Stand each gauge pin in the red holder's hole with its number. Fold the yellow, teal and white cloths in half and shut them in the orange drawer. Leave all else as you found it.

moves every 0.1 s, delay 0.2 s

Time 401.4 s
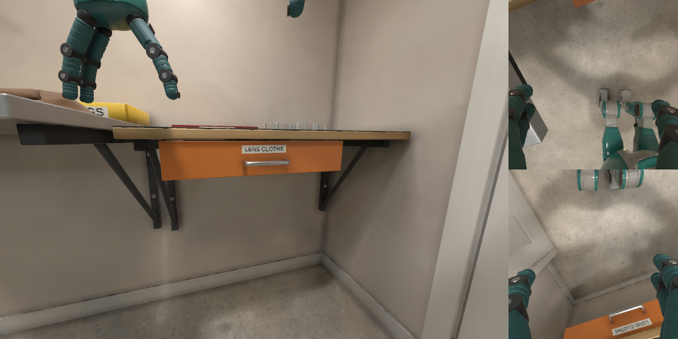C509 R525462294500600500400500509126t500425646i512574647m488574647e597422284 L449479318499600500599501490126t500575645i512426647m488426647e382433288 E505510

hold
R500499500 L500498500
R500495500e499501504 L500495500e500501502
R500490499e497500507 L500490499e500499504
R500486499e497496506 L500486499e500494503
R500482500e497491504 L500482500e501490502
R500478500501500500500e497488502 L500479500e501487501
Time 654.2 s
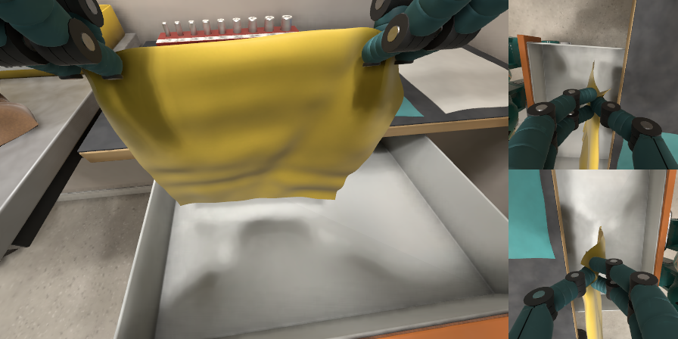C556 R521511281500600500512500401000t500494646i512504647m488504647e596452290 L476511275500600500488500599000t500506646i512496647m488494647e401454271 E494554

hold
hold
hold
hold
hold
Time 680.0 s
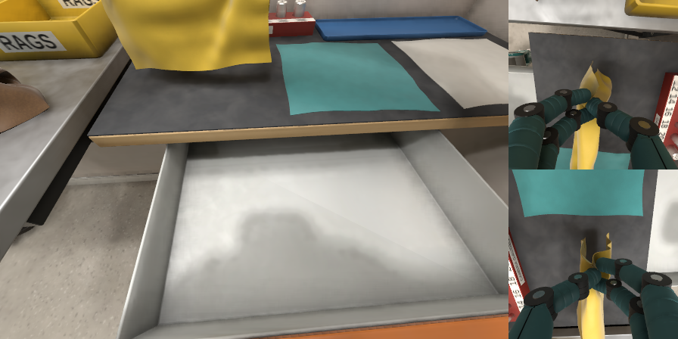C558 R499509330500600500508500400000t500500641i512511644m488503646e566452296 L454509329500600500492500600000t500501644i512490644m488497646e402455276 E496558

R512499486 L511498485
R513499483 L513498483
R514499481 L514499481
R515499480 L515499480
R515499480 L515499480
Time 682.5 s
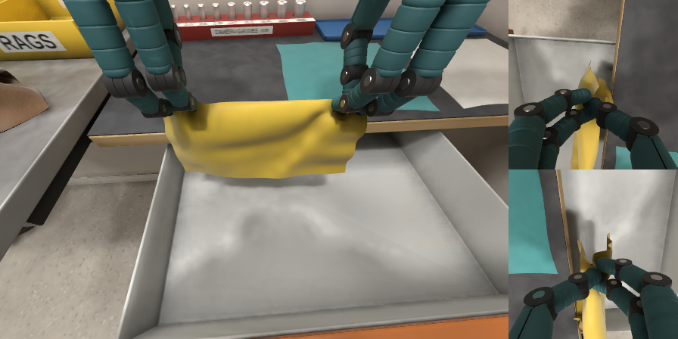C558 R525527288500600500508500400000t500500641i512511644m488503646e600462286 L481527287500600500492500600000t500501644i512489644m488497646e407466278 E496558

R500512500 L500512500
R500507500 L500508500
R500503500
hold
L499500500
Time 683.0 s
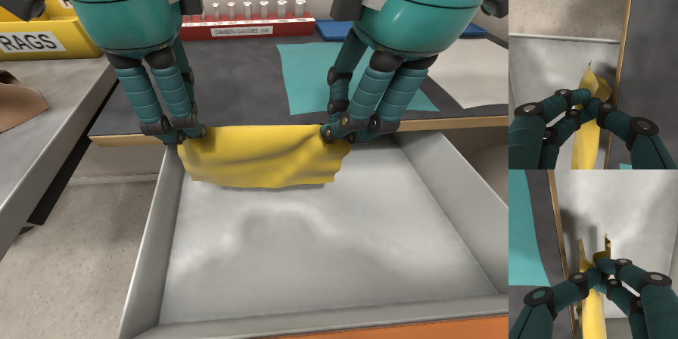C558 R525536288500600500508500400000t500500641i512511644m488503646e600466286 L481536287500600500493500600000t500501644i512489644m488497646e408471277 E496558

hold
hold
hold
hold
hold
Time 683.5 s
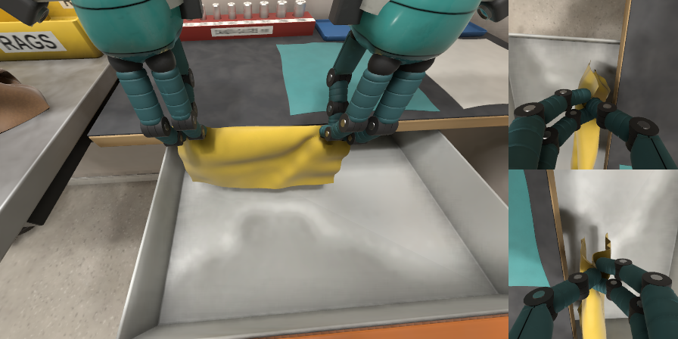C558 R525536288500600500508500400000t500500641i512511644m488503646e600466286 L481536287500600500493500600000t500501644i512489644m488497646e407471277 E496558

hold
hold
hold
hold
hold
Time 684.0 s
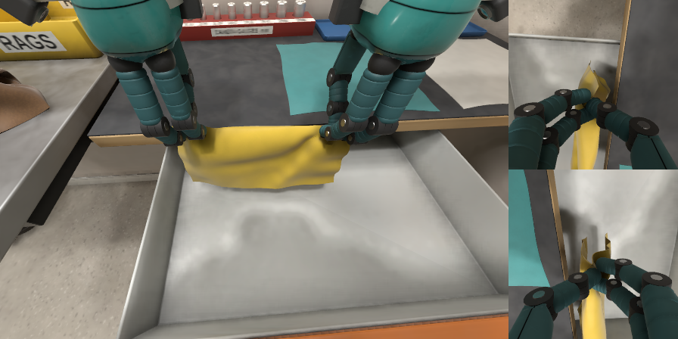C558 R525536288500600500508500400000t500500641i512511644m488503646e600466286 L481536287500600500493500600000t500501644i512489644m488497646e407471277 E496558

hold
hold
hold
hold
hold
hold
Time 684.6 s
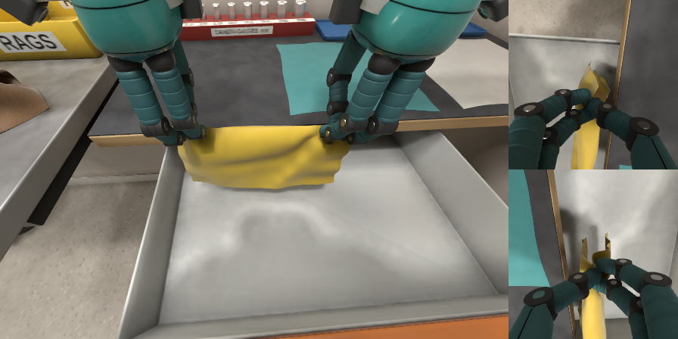C558 R525536288500600500508500400000t500500641i512511644m488503646e600466286 L481536287500600500493500600000t500501644i512489644m488497646e407471277 E496558

hold
hold
hold
hold
hold
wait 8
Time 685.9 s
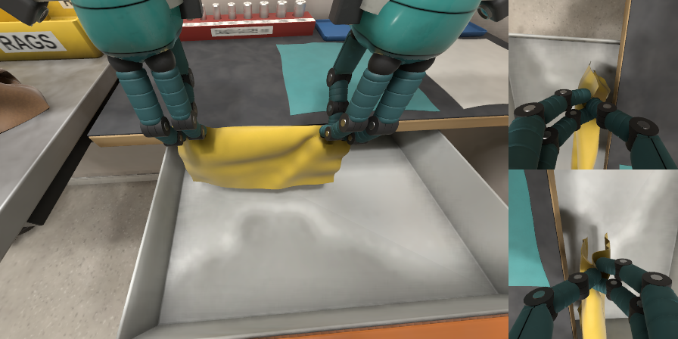C558 R525536288500600500508500400000t500500641i512511644m488503646e600466286 L481536287500600500493500600000t500501644i512489644m488497646e407471277 E496558

hold
hold
hold
hold
hold
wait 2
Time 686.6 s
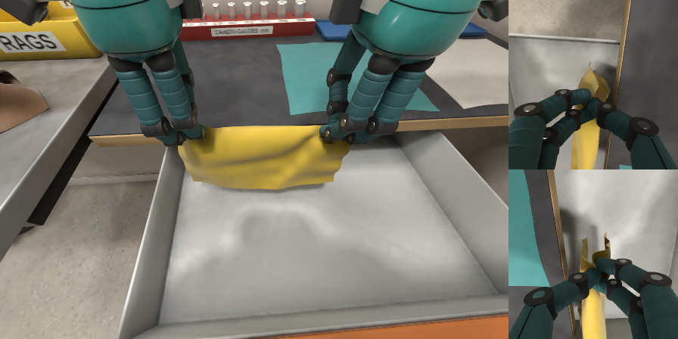C558 R525536288500600500508500400000t500500641i512511644m488503646e600466286 L481536287500600500493500600000t500501644i512489644m488497646e407471277 E496558

hold
hold
hold
hold
hold
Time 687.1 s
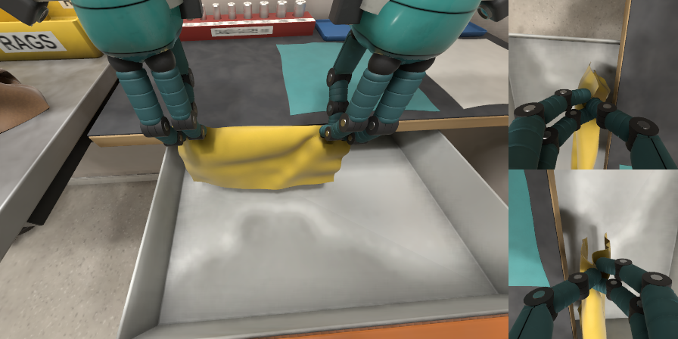C558 R525536288500600500508500400000t500500641i512511644m488503646e600466286 L481536287500600500493500600000t500501644i512489644m488497646e407471277 E496558

hold
hold
hold
hold
hold
R500502501503501500500 L500501501502500500500
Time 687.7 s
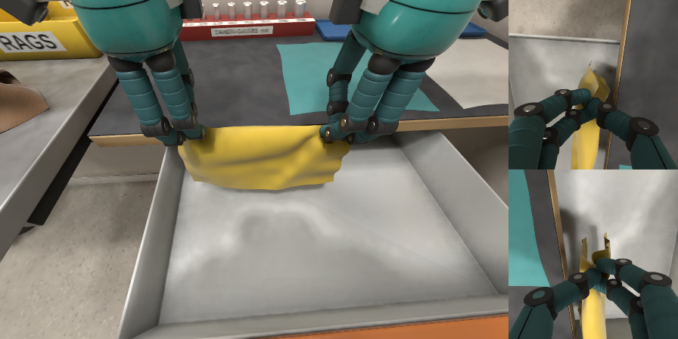C558 R525536288500600500508500400000t500500641i512511644m488503646e600466286 L481536287500600500493500600000t500501644i512489644m488497646e407471277 E496558

R500504502506500500500 L500502501506500500500
R500505501509500500500 L500504501509500500500
R500506502511500500500 L500505502511500501500
R501509502513500501500 L500506502514499501500
R500510502515500501500 L500507502515499501500
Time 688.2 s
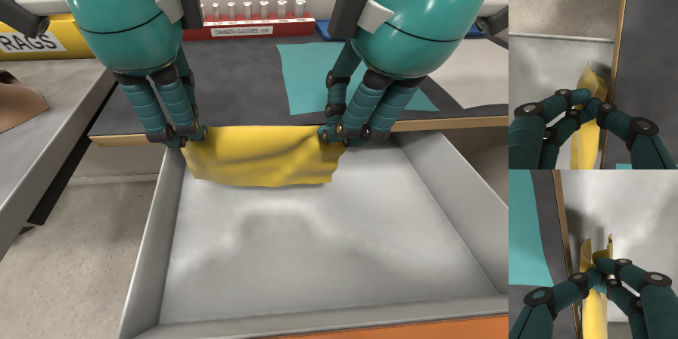C558 R525538289499599511507511401000t500500641i512511644m488503646e599467286 L481537288500599510493490599000t500501644i512489644m488497646e407472277 E496558

R500511501514500501500 L500509500513500501500
R500511500512500501500 L500511499511500501500
R500513498507500500500 L500513497507500501500m500526484e504508500
R501515495503500500500 L500515495503500500500e503508500
R501515494 L501515493
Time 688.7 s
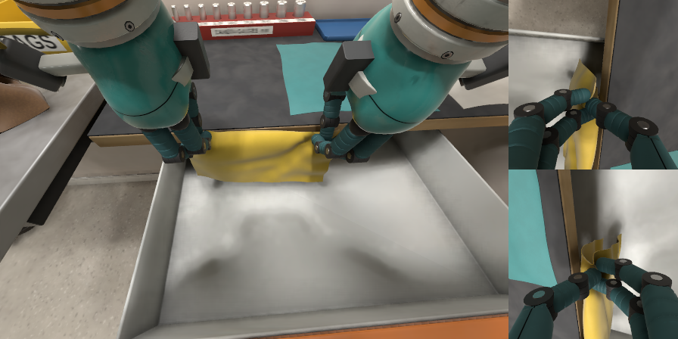C558 R525544290497594534507534406000t500500641i512511644m488503646e599473286 L481542288498594533492467594000t500500644i512489644m488497646e409476277 E496558

R501515492 L501515492
R501513491499500500500 L500513491499500500500
R501513490498500500500 L500514490498500500500
R501512489498500500500 L501513489497500500500
R501511488497500499500 L501511488497500500500
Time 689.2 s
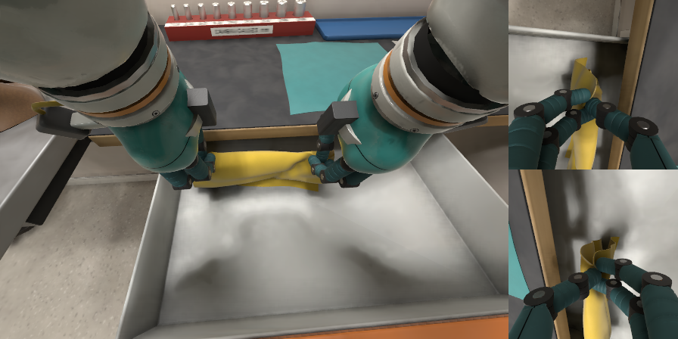C558 R525551286497594534507534406000t500500641i512511644m488503646e598479285 L482550284498594534492466594000t500500644i512489644m488497646e410481276 E496558

R501509487497500499500 L501510487497500500500
R501509487497500500500 L501510487497500500500
R501509486496500500500 L501509487497500500500
R501509486496500500500 L501509487496500499500
R501508486496500500500 L501510487496500499500
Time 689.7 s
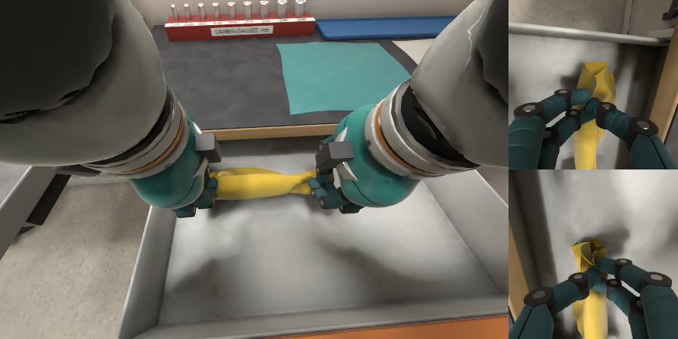C558 R526557279498596529507529405000t500500641i512511644m488503646e597484283 L482556277498596528492471596000t500500644i512489644m488497646e411486275 E496558

R501508486496500500500 L500510487496500500500
R501509487495500500500 L501509486495500500500
R501509487495500499500 L501509486495500500500e501504498
R501509487495500499500 L501510487495500500500
R501509487495500500500 L501510487495500499500
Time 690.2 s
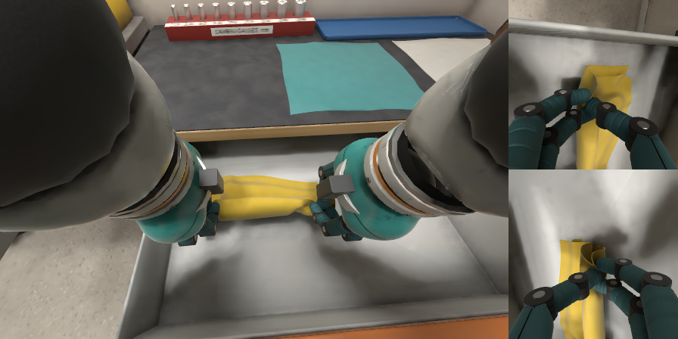C558 R526562271498598521507521402000t500500641i512511645m488503646e597488282 L483561270499598520492480598000t500500644i512489644m488497646e411491273 E496558

R501509486495500500500 L501510486495500499500
R501508487495500500500 L500509487495500500500
R501508487495500500500 L501509487495500500500
R501508487496500499500 L501509487495500499500
R501507489496501499500 L501508489496501499500
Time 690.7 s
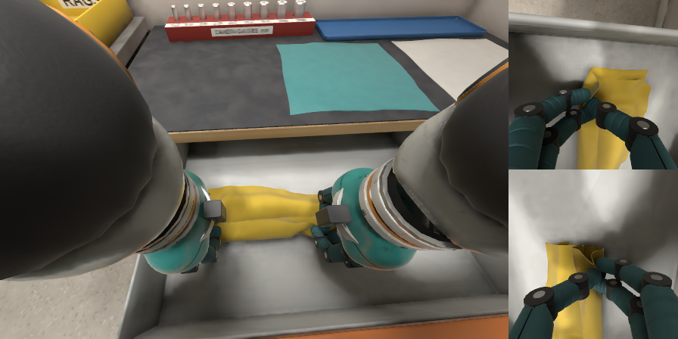C558 R527567263499599512508512401000t500500641i512511645m488503646e597491280 L483567262499599511492489599000t500500644i512489644m488497646e412495271 E496558

R501506491496501500500 L500506491497500500500
R501504493 L500504493498500500500
R501503496499500500500 L500503496498500500500
R500501498
hold
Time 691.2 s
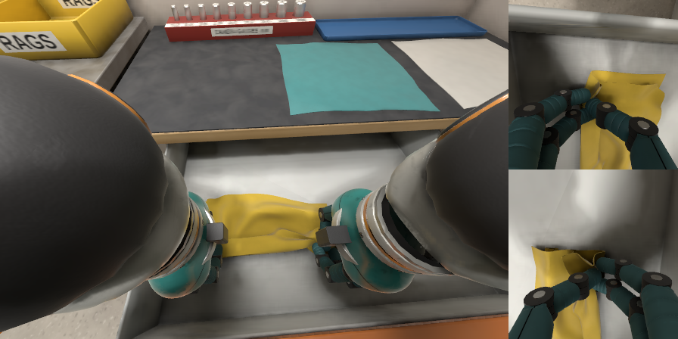C558 R527570258500600506507506400000t500500641i512511645m488503646e597494279 L484570257500600505492495600000t500500644i512489644m488497646e412498269 E496558

hold
hold
hold
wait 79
Rm500483490
hold
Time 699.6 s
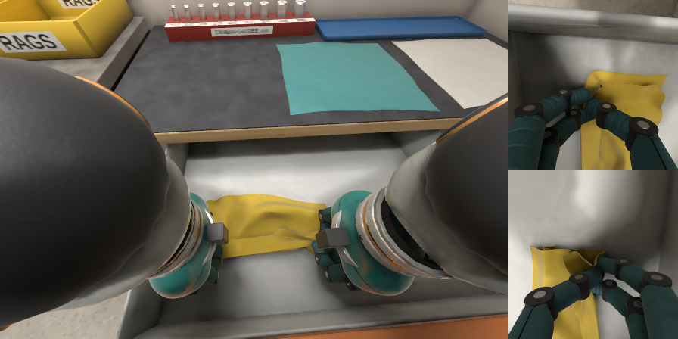C558 R527570258500600505507505400000t500501641i512512645m488497643e597495279 L484570257500600505492495600000t500500644i512489644m488497646e412498269 E496558

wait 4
Rt500517489i500481492m500488492 Lt500477483i500515493m500522487
Rt500501498i500493497m500503499 Lt500495494i500505498m500505495
Rt500484504i500505501m500518503 Lt500515501i500494502m500488500
Rt500479505i500508502m500521504 Lt500520502i500491503m500483501
Rt500475505i500510502m500525504 Lt500523503i500490503m500480502
Rt500483504i500507502m500518503 Lt500515502i500493502
Rt500495501i500503501m500507501 Lt500505500i500498500m500495500
Rm500501500 Lt500499500m500499500
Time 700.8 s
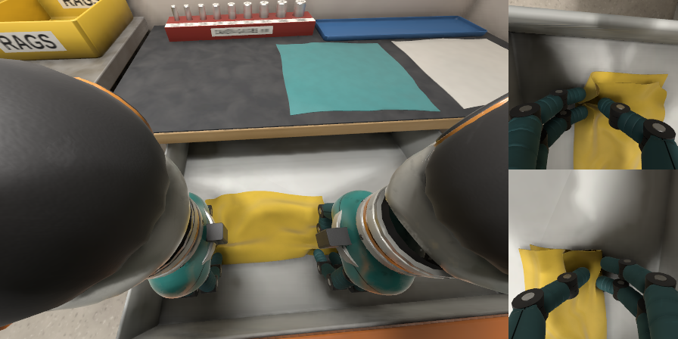C558 R527570258500600505507505400016t500483645i512518646m488514646e597495279 L484570257500600505492495600017t500517645i512482646m488484646e412498269 E496558

Ri500499500m500498500 Lm500502500
hold
Lm500501500
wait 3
R500500499498500500500 L500500499499500500500
R500500499497500500500 L500500499497500500500
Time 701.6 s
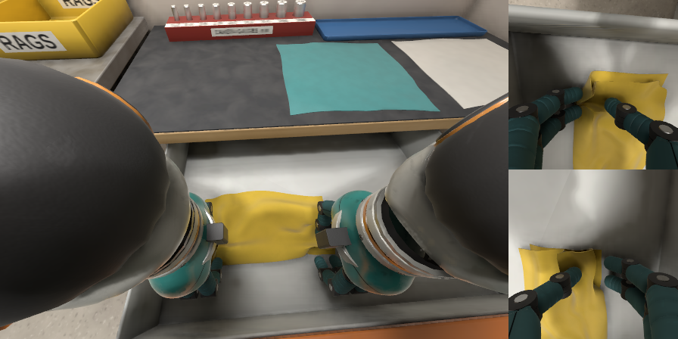C558 R527570258500600505507505400025t500478646i512520647m488520647e597495279 L484570257500600505492495600024t500521645i512480646m488480647e412498269 E496558

R500500499495500500500 L500499498495500499500
R500499498492500499500 L500499497493500499500
R500498497491500499500 L500499497491500500500e499494503
R500498496491500500500 L500498497490500499500
R500499496491500500500 L501497496491500499500
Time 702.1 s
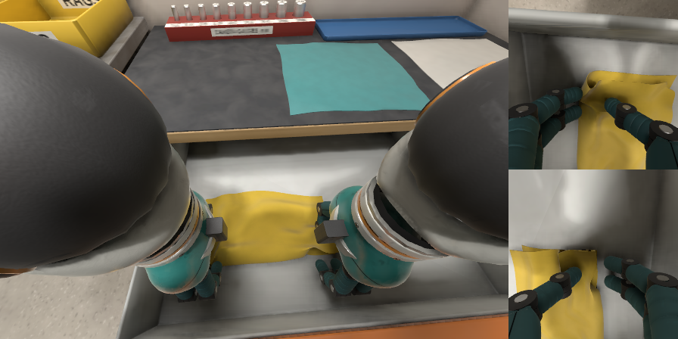C558 R527570257501600496507496400025t500478646i512520647m488520647e597493279 L484570255501600496492504600024t500521645i512480646m488480647e411498269 E496558

R500499495491500500500 L500498495491500499500
R500498495491500500500 L500498495492500499500
R500498496492500499500 L500498496492500500500
R500498496493500499500 L501498496492501500500
R500498495493500500500 L501498496493500499500
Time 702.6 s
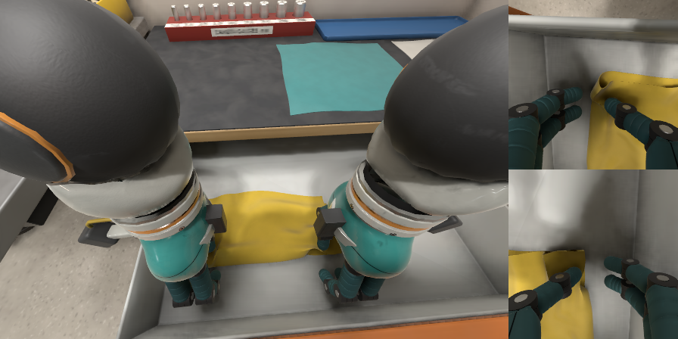C558 R528569254501598479507479403025t500478646i512520647m488520647e598491280 L484569252502598479492521597024t500521645i512480646m488480647e410496269 E496558

R500498495493500500500 L500498496494500499500
R500497496494500500500 L500497496494500499500
R500496497494500499500 L501496497494500500500
R501496497494500499500 L500496497494500500500
R501496498 L500496498
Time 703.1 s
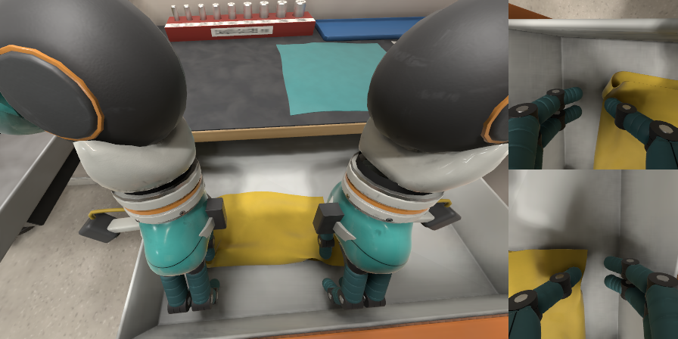C558 R528567251502594467507467406025t500478646i512520647m488520647e598491280 L484567250503594467493533594024t500521645i512480646m488480647e409496269 E496558

R500495499 L500495499
R500495500 L500494500
R500495500501500500500 L500494500501500500500
R500494500 L500495500
R500494500 L500495500501500500500
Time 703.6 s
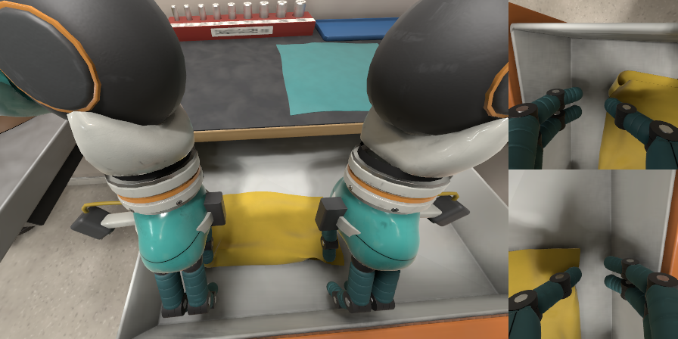C558 R528565250503593463507463407025t500478646i512520647m488520647e598490281 L484565249503593463493537593024t500521645i512480646m488480647e409495269 E496558

R500495501 L500494501
R500495501501500500500 L500494501
R500494500 L499495500
R500494500 L499495500501500500500
R500494501501500500500 L500494501
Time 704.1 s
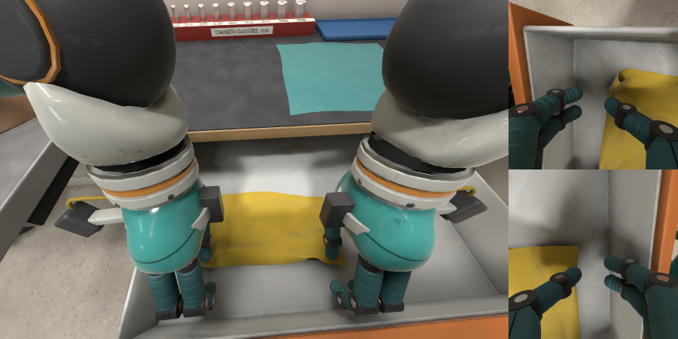C558 R528562251503594465507465407025t500478646i512520647m488520647e598488281 L484561250503593464493536593024t500521645i512480646m488480647e409493270 E496558

R500495501 L501494501
R500496500 L500495501
R500496500 L500497500501500500500
L500498500
hold
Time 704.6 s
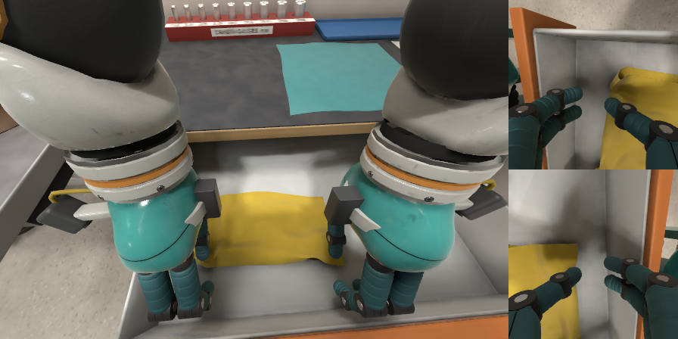C558 R528559251503594466507466406025t500478646i512520647m488520647e598486282 L484559250503594465493535594024t500521645i512480646m488480647e409492271 E496558

hold
R500493502502500500500i500501500m500501500 L500494502501500501500t500502500i500498500m500498500
R500486505503500500500t500497500i500504500m500504500 L500486504502500501500t500503500i500496500m500497500
R500478508504500501500 L500478507504500500500t500503500m500497500
R500473510505500501500 L499473510505500500500
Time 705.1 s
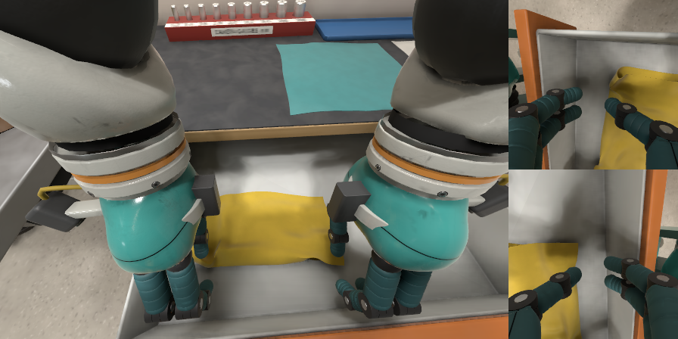C558 R528556252503595467507467406025t500478646i512520647m488520647e599485282 L484556251502594467493533594025t500522645i512480646m488479647e409491271 E496558

R500470516506500500500m500501500 L499470515506500501500e500475510
R500470522507500500500 L499470520507500501500
R500474528507500500500 L499474527508500500500
R500478532508500500500 L498478531508500500500
R499481534508500501500 L497481533507500501500
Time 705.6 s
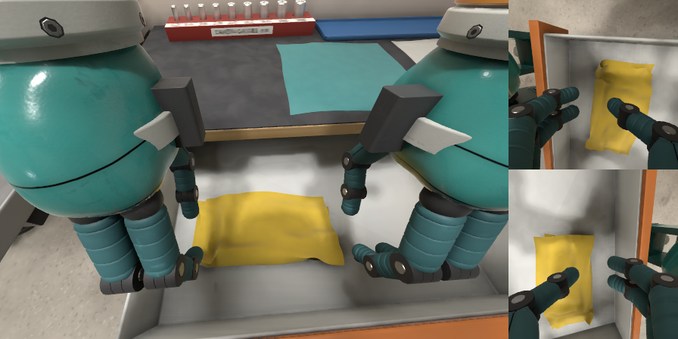C558 R528541261501598479507478403031t500475646i512524647m488524647e600474285 L484541259502598478492522597030t500524645i512476646m488477647e408479275 E496558

R500482535507500501500 L498482534507500501500
R503484536506500500500 L501484535506500501500
R505488536505500500500 L503488536506500500500
R508494537504500500500 L506494536504500500500
R511498537503500500500 L509497537503500500500
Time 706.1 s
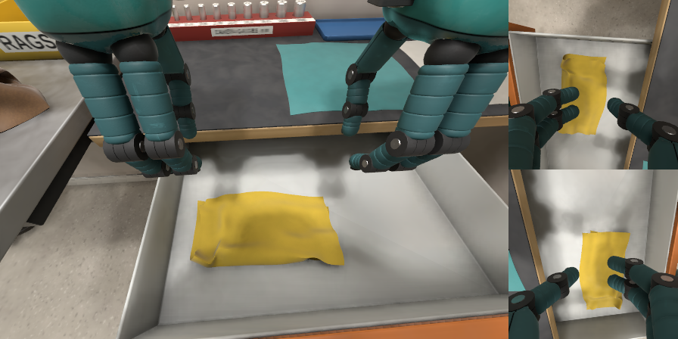C558 R528531281501600491507491401031t500475646i512524647m488524647e602464285 L483531279501600491492509599030t500524645i512476646m488477647e408470278 E496558

R514499537503500500500 L511499537503500500500
R514500537 L511500537
R514501537502500500500 L511501537502500500500
R514501537503500500500e503495499 L511501537503500500500
R514500536503500500500 L513501536503500500500
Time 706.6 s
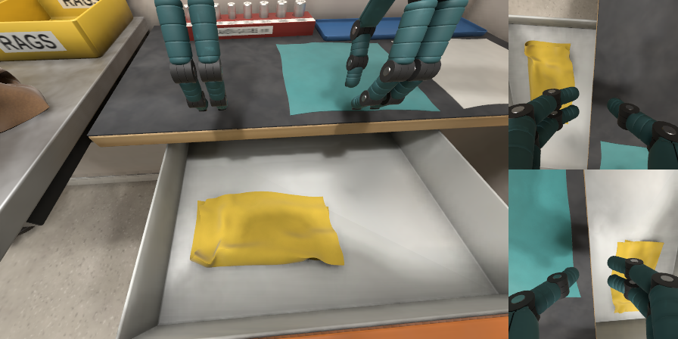C558 R535530301500600496507496400031t500475646i512524647m488524647e606461283 L488530299500600496492504600031t500524645i512476646m488477647e415467281 E496558

R516500535502500500500 L515500535503500500500
R521501533 L519501533
R526502529 L524502530
R530502525 L528502526
R532502523 L531502524500500500500
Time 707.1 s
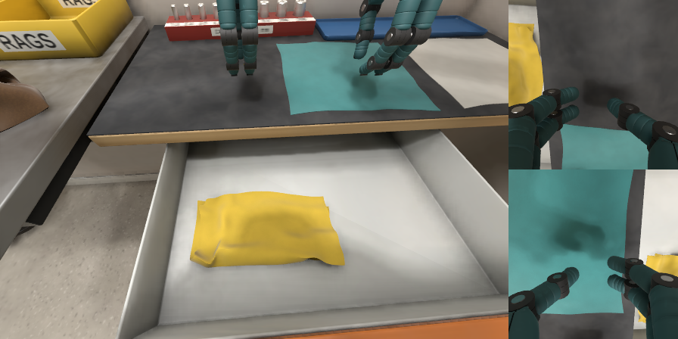C558 R544531321500600499507499400031t500475646i512524647m488524647e607459283 L497531319500600499492501600031t500524645i512476646m488477647e428467285 E496558

R533502521 L532503523
R533503520500500500500 L531503522
R529503517 L527503518501500499500
R523503513 L523503514
R517502508 L516503509
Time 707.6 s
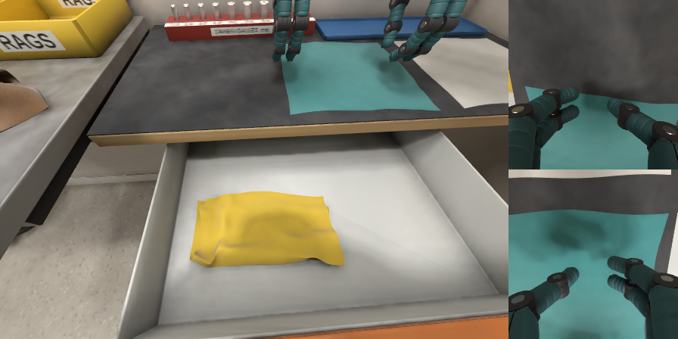C558 R562532333500600499507499400031t500475646i512524647m488524647e611460279 L513532332500600499492501600031t500524645i512476646m488477647e453467286 E496558

R511501505 L510502505
R505501502 L505501502
hold
hold
hold
